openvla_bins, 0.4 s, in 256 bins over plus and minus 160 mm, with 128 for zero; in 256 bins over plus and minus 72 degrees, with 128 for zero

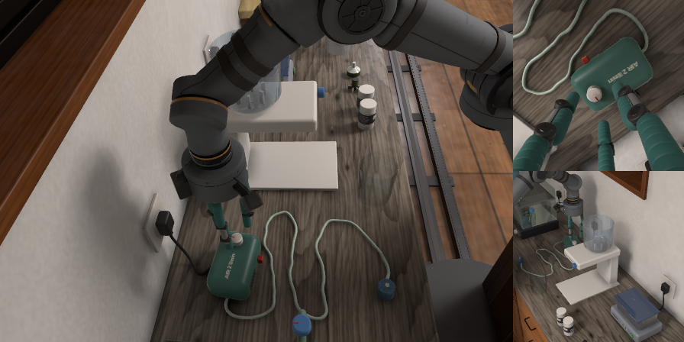R -49 108 783, 10 67 74, -10 74 -66, 51. Camera 759, -10 -67 -74

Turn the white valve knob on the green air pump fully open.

134 142 147 129 128 128 78
